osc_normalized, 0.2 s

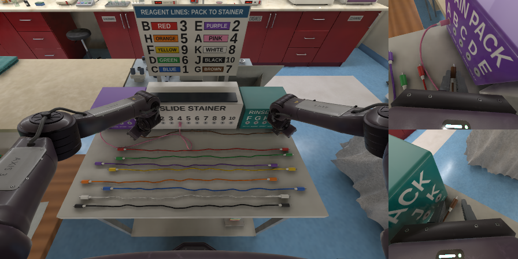R 650 -438 37, 37 -53 -76, -82 -57 0, 39. L 632 289 38, 29 58 -76, 89 -45 0, 13. Base. Head 0 50. Camera 135 -2 662, 64 0 -77, 0 -100 0

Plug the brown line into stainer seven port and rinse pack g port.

[-0.001, -0.025, -0.061, 0.000, 0.000, 0.000, 0.29, 0.000, -0.003, 0.001, 0.000, 0.000, 0.000, 1.00, 0.000, 0.000, 0.000, 0.000, 0.000]
